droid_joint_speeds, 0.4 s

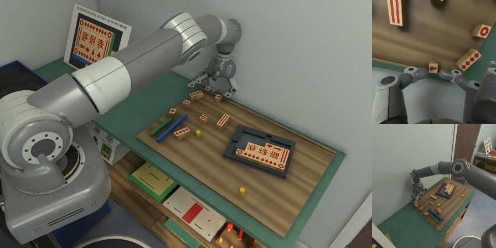R joints -10 78 36 46 -58 76 -108, 730 314 55, -3 4 -100, -56 83 5, 22, tips 0 -24 158, 30 125 157, 0 22 160, -30 125 157. Torso joints 838. Camera 124 -485 805, 36 64 -68, 87 -49 0

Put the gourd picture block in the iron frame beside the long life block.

[0.00, 0.08, 0.00, -0.02, 0.01, -0.09, 0.02, 0.88, 0.000, 0.011, 0.000, 0.000, 0.000, 0.000, 0.000, -0.009, 0.000, 0.000, 0.000, 0.000, 0.000]
